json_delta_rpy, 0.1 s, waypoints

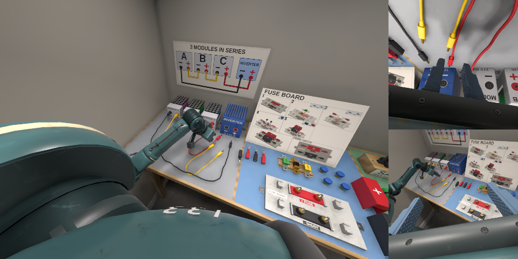R 268 -326 480, 59 70 -40, 76 -65 -2, 110. L 513 236 90, 50 -11 -86, 21 98 0, 30. Base. Head 34 43. Camera 98 46 566, 61 40 -68, 55 -83 0

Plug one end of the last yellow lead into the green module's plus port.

{"right": {"position": {"x": 0.3, "y": 0.0, "z": -0.1}}, "left": {"position": {"x": -6.3, "y": -6.4, "z": -19.0}, "rotation": {"roll": 0.0, "pitch": 0.4, "yaw": -2.4}}, "base": {"forward": 0.1, "left": 0.1, "turn_left": 0.0}, "head": {"pan": -0.3, "tilt": -0.1}}
